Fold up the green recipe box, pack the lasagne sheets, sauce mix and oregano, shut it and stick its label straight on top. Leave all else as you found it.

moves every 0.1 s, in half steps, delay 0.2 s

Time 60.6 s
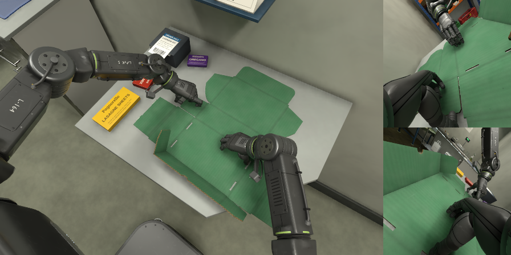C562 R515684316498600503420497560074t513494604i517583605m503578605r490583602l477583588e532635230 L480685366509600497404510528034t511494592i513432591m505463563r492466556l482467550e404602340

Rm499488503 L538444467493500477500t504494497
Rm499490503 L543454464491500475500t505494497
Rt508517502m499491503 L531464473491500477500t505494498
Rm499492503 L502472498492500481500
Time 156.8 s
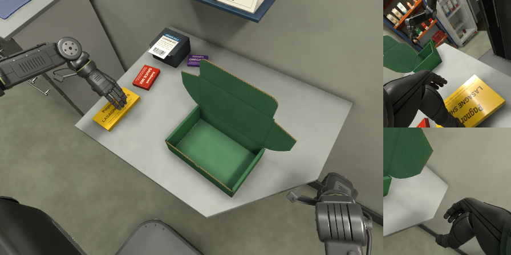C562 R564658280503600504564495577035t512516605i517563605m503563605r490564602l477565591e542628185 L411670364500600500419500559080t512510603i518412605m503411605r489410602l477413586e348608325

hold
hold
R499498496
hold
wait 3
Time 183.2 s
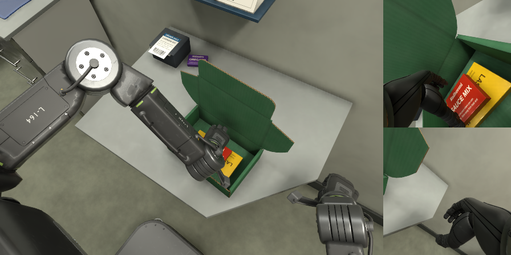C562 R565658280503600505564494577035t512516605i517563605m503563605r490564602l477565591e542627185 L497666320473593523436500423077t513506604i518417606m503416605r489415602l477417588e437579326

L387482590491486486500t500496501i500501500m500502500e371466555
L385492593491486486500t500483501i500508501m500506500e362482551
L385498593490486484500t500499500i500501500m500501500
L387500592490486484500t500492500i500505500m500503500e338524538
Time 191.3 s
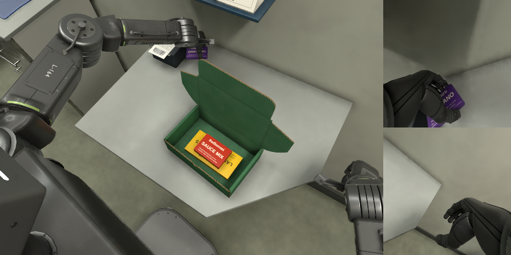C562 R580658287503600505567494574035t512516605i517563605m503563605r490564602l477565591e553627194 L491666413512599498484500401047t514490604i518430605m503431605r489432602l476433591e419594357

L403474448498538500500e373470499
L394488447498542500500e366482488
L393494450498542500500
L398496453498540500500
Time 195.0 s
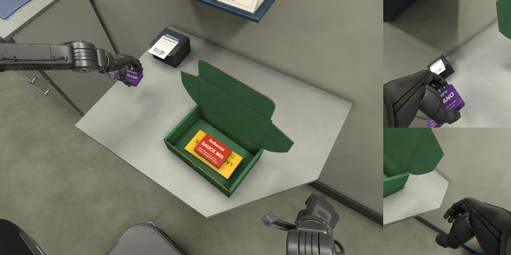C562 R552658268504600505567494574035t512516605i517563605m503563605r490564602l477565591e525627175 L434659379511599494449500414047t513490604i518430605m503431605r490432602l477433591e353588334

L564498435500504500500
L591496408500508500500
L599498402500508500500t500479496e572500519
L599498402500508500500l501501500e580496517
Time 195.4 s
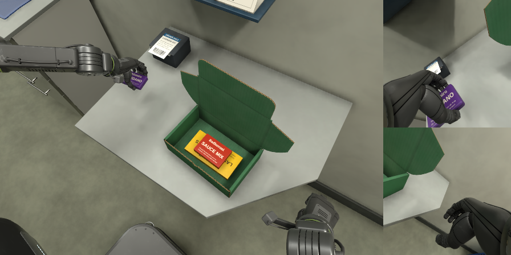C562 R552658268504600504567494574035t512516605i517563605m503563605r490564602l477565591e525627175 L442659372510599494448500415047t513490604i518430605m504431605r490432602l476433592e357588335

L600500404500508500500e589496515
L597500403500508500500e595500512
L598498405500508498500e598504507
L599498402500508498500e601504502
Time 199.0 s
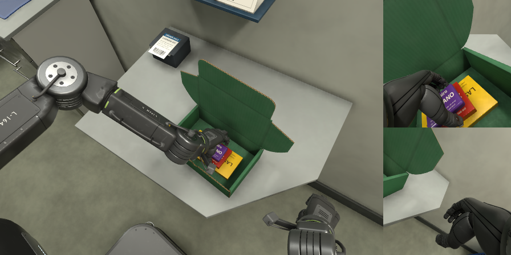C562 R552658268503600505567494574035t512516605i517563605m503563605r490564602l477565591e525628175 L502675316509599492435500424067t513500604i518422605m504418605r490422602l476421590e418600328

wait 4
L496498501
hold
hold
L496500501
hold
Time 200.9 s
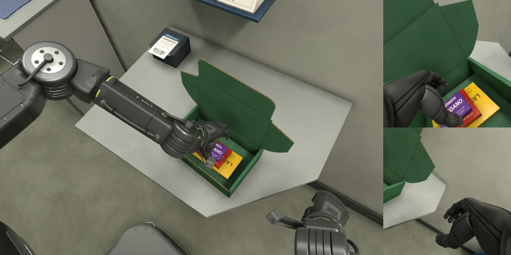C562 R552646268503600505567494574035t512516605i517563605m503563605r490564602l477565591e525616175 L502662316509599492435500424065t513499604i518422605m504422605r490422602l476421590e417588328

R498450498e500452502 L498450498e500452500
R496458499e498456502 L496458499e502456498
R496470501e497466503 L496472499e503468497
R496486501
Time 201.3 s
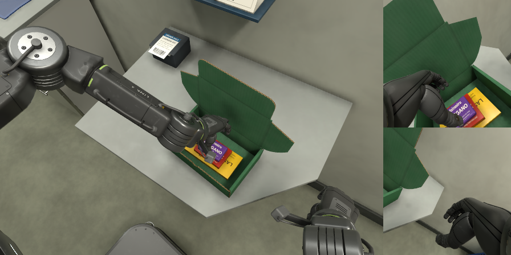C562 R552637268503600505567494574035t512516605i517563605m503563605r490564602l477565591e525608175 L502654316509599492435500424065t513499604i518422605m504422605r490422602l476421590e417580328

hold
hold
hold
hold
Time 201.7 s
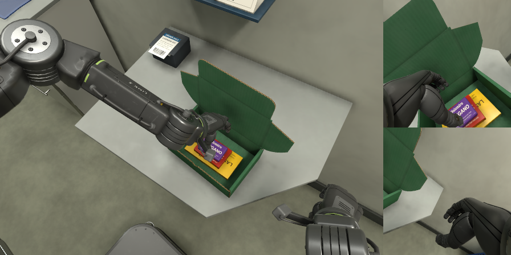C562 R552636268503600504567494574035t512516605i517563605m503563605r490564602l477565591e524605175 L502653316509599492435500424065t513499604i518422605m504422605r490422602l476421590e418578328

R498498517510506510500t500502500i500499500m500499500r500498500l500497500 L492458502498502492500t500498500i500502500m500501500r500502500l501505502
R498498535522512518500t500504499r500497500l500496500 L489418505499506486500t500493500i500507500m500507500r500508500l501512502
R499500551530516526500t501514497i500493499m500497499r500497500 L486386509500508480500t500488500i500512500m500512500r500512500l500516501e451446529
R496500558535518527500t500501500i500499500m501500500e493518522 L487380513500508480500t500488500i500512500m500512500r500512500e447440528
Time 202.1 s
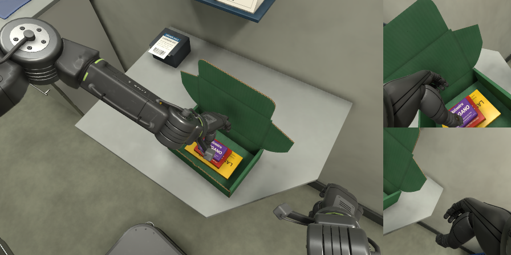C562 R552636271499600509569494572033t512517604i517563605m503562605r490562602l477563591e524606176 L501647316512599492434502425061t513497605i518424605m504423606r490425602l477426592e415575329

R498502558535518529500t501509498i500495499m500497499e487534536 L489380523498508480500t500489500i500512500m500512500r500512500l500502500e446442524
R498502558535520529500t500495502i500501501m500499501 L492382530498508480500t499500500i500501500m500502500r500505500l500499500e445448520
R498502558535520529500t500503500i500498500m500499500 L496382540497508478500t500495499i500503499m500502499r500505500l500502500e444450516
R498502558535520529500t500494502i500501501m500500501 L498384546499508478500t499500500i500503500m500503500r500502500l500502500
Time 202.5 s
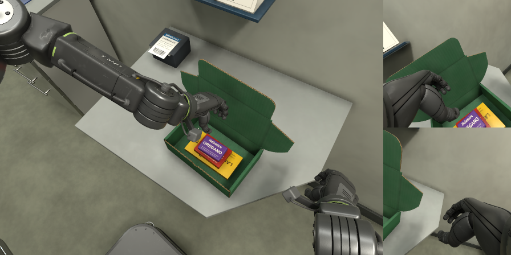C562 R552636281485594529577493563022t513525603i517558605m503560604r490560602l477562591e522611181 L500628320523597491431510428035t513485605i518438605m504437606r490439602l477435592e406566334

R498502558535518529500t500496500 L501388551499508478500t500496500i500505500m500505500l500503500
R496504558535518529500 L506396556499508478500t500496500
R496504558535518529500 L525428568499508478500t501492499i500502499m500501499e482488504
R497506554533518528500 L541462575500508480500t500499500i500501500m500501500e504500499
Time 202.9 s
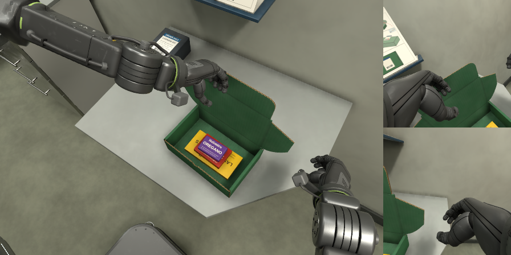C562 R551637292473583549585496553028t513520604i517559606m503560605r490560602l477562591e519618187 L501609328535593489430518431029t513483604i518441605m504440605r490441602l477439592e397559336

R498502537523514520500 L538490559499506486500t500497500i500502500m500502500e514512499
R498502519 Lt500492498i500505499m500504499e514514499
Lt499500500i500499500m499500500
L498498498
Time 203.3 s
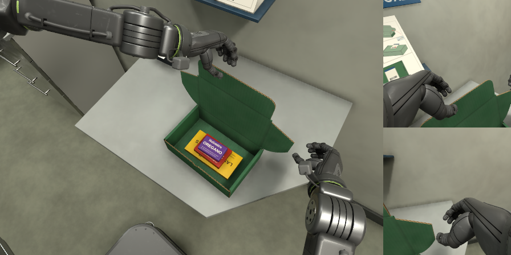C562 R551637300468571563589500545029t513519604i517559606m503560605r490560602l477562591e515622192 L507604338542590486429523434022t513478604i518444605m504442605r490441602l477439592e397559336

Lt500505501m500498501
R498498498
hold
hold
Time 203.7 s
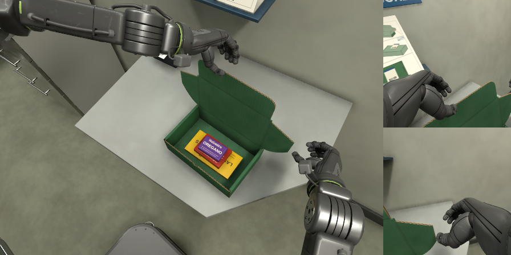C562 R551637299468571563589500545029t513519604i517559606m503560605r490560602l477562591e515622192 L507604338543589486429524434025t513479604i518441605m503441605r490441602l477439592e397559336

R498498500 L500500498
hold
hold
L498500498
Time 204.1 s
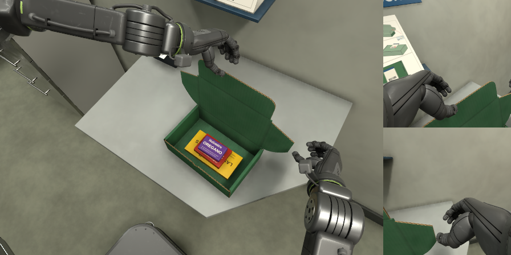C562 R551637300468571563589500545029t513519604i517559606m503560605r490560602l477562591e515622193 L508604338543589486429524434026t513480604i518441605m504441605r490441602l477439592e397559336

R498498500
hold
hold
L498520498
L498542500
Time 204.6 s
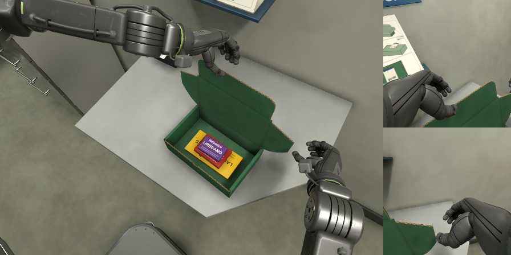C562 R551637300468571563589500545029t513519604i517559606m503560605r490560602l477562591e515622193 L508605338543589486429524434026t513480604i518441605m504441605r490441602l477439592e397560336

L498562500
L498566500t500498500i500502500m500503499r500502500l500503500e508538500
L498558500t500496500i500504500m500505499r500505500l500505500e512534499
L498544498t500496500m500505500e508526498
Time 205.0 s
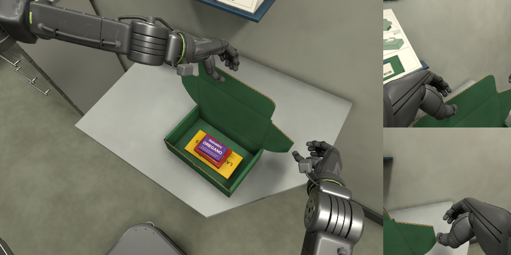C562 R551637300468571563589500545029t513519604i517559606m503560605r490560602l477562591e515622193 L508613338543589486429524434025t513480604i518441605m504442605r490441602l477440592e398565336

L497526497t500496500i500504500m500504500r500505500l500505500e506518499
L497512497t500497500i500504500m500504500r500505500l500505500e504510499
Lt500497500i500504500m500505500r500505500l500505500e504504499
Lt500497500i500504500r500505500l500505500
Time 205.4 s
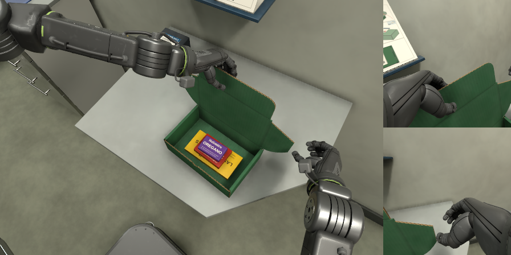C562 R551637300468571563589500545029t513519604i517559606m503560605r490560602l477562591e515622193 L508619338543589486429524434015t513475604i518446605m504447605r490447602l477446592e399568336

Lt500496500i500504500m500504500r500505500l500505500
Lt500496500i500504500m500505500r500505500l500505500
Lt500496500i500504500m500505500r500505500l500505500
Lt500496500i500505500m500505500r500505500l500504500
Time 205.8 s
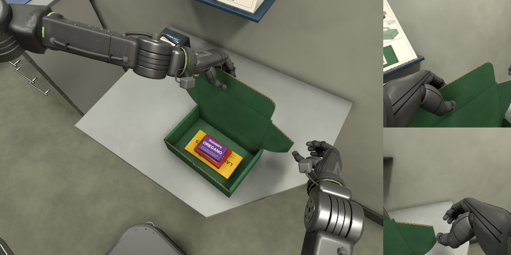C562 R551637300468571563589500545029t513519604i517559606m503560605r490560602l477562591e515622193 L508619338543589486429524434006t513471604i518451605m504453605r490453602l477452592e399568336

Lt500496500i500505500m500504500r500503500
Lt499500500m500501500r500502500l500502500
Lt501486494i499507497m500503498r500503500l500503500
L498498498t503472485i498514492m500507495
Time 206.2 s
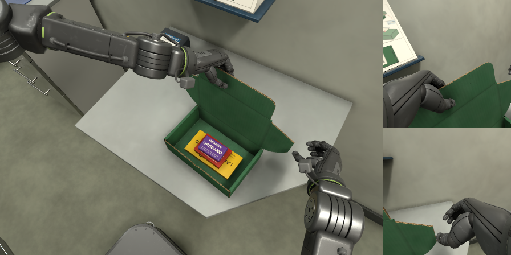C562 R551637300468571563589500545029t513519604i517559606m503560605r490560602l477562591e515622193 L508619338543589486429524434001t513469605i518455606m504457606r490458602l477456592e399568336

Lt506463476i498519489m501510494
Lt505466478i500520489r501506497
L496496499t505467479r501507496l500501500
Lm503510494
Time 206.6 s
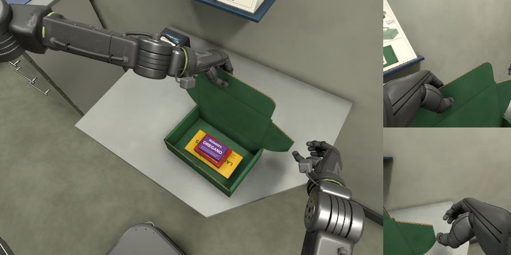C562 R551637300468571563589500545029t513519604i517559606m503560605r490560602l477562591e515622193 L508619338543589486429524434000t513465603i516455605m501458605r489459603l477458592e399569336

Li499521489
L495496497502500498500r502506497
L490498490510500490500
L482500482518500480500
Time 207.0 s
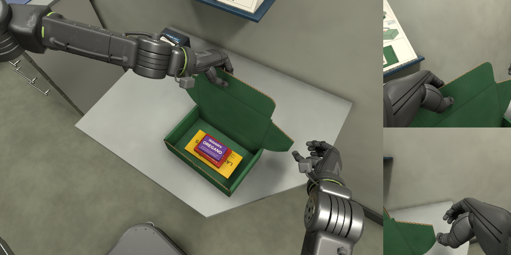C562 R551637300468571563589500545029t513519604i517559606m503560605r490560602l477562591e515622193 L508619338543589487429524434000t514465603i518455605m503458605r489460602l477459592e398569336

L476502473527500472500
L473504469530500467500e459574501
L471504470531500465500
L471506470531500465500
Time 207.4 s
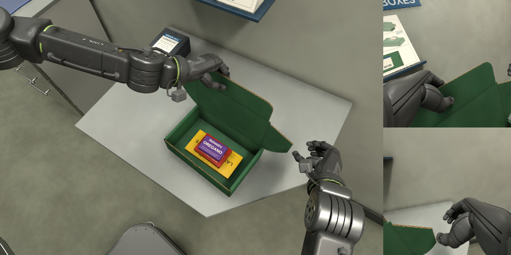C562 R551637300468571563589500545029t513519604i517559606m503560605r490560602l477562591e515622193 L505619335554584498433541438000t514465603i518455605m503458604r489460602l477459592e393578337

L475508471531500465500
L478510476531498465500
L481510480531498465500t503468480i498521488l500501499e479572480
L484512483531500465500
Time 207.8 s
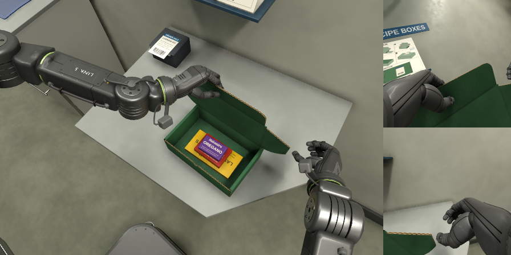C562 R551637300468571563589500545029t513519604i517559606m503560605r490560602l477562591e515622193 L502620331569571512444564448000t514465603i518455605m503458604r489461602l477459592e386591335

R498498498 L486514485531500465500
L487516487531500465500
L489520486531500465500
L489524488531500463500
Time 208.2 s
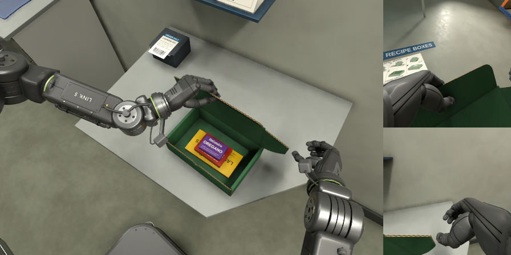C562 R551637300468571563589500545029t513519604i517559606m503560605r490560602l477562591e515622193 L499621329581554523457581461000t514466603i517455605m503458604r490461602l477460591e383601332

L489526488531500463500e512550471
L492530490531500463500
L492534492531500463500
L494538493529500463500
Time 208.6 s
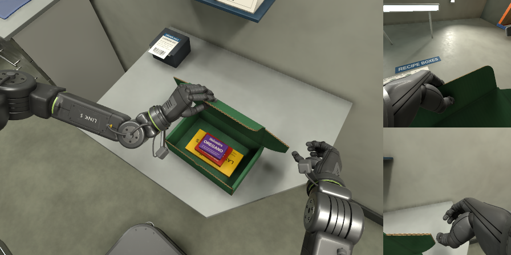C562 R551637300468571563589500545029t513519604i517559606m503560605r490560602l477562591e515622193 L498623327589532531474594477000t514465603i518455605m503458604r489461602l477460591e384609327

L497540495529500465500
L497540497528502467500t502469480r502507496
L500534498519502475500
hold
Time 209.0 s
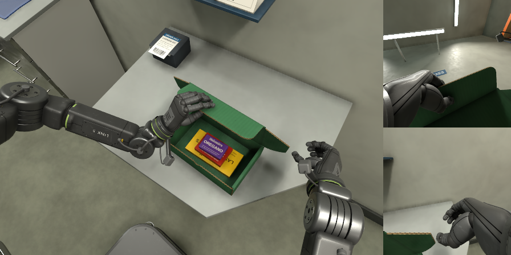C562 R551637300468571563589500545029t513519604i517559606m503560605r490560602l477562591e515622193 L497627326593507535494600496000t513465603i518455605m503456605r489458603l477458592e389615323

Lt503469481l502504499
hold
hold
hold
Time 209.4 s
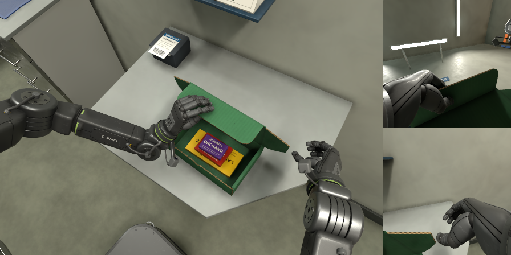C562 R551637300468571563589500545029t513519604i517559606m503560605r490560602l477562591e515622193 L497629326594499535501600501000t513465603i518456605m503456605r490457603l477457593e392616321

L505496505486500511500t501481491i499511495m501507497r501506497l501503499
L506482509477500524500t500498500i500501500m500501500r500501500l500501500
L506468511468500532500t500501500i500499500m500499500r500499500l500499500
L505462511466502534500t500501500i500498500m499498500r500498500
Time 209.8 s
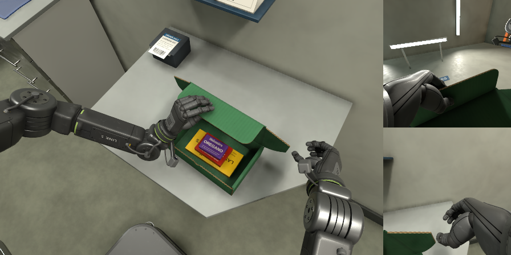C562 R551637300468571563589500545029t513519604i517559606m503560605r490560602l477562591e515622193 L497628326593505535496600496000t512466604i517455605m504456605r489457603l477457593e390616322

L497456513466502534500t500501499i500499499m500498499r500497500l501499499
L485450514468502534500t500502499i500499499m500498499r500497500l501499499
L452440513470500531500t500508500i500492500m500491500r501493499l499488500
L421436511470500529500t500515500i500487500m500487500r501490499l500483500
